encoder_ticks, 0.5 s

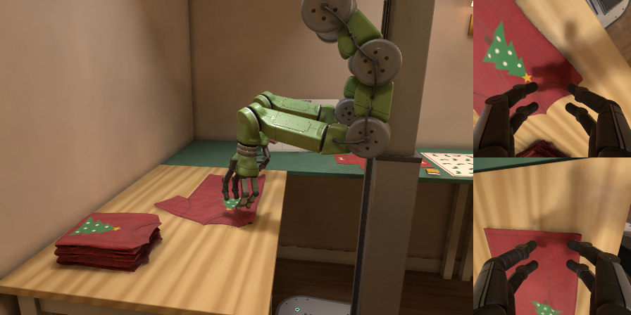R joints 0 -43 42 101 145 110 -41, 352 -192 66, 18 2 -98, -98 -10 -18, 47, tips 19 -31 146, 18 31 146, -18 31 146, -18 -32 146. L joints -10 -44 33 111 33 -110 5, 315 168 64, 18 2 -98, -75 64 -13, 45, tips 18 30 146, 18 -30 146, -18 -30 146, -18 31 146. Torso joints 779. Base. Camera 58 1087 467, 26 -93 -27, -96 -27 -1
2046,1561,2529,3197,3702,3299,1584,47,19,-31,146,18,31,146,-18,31,146,-18,-32,146,1933,1546,2427,3313,2423,794,2110,45,18,30,146,18,-30,146,-18,-30,146,-18,31,146,779,0,0,2048

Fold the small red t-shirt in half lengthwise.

2036,1635,2567,3100,3642,3402,1538,47,19,-31,146,18,32,146,-18,31,146,-18,-32,146,1962,1622,2455,3238,2505,675,1898,45,18,31,146,18,-30,146,-18,-31,146,-18,31,146,779,0,0,2048
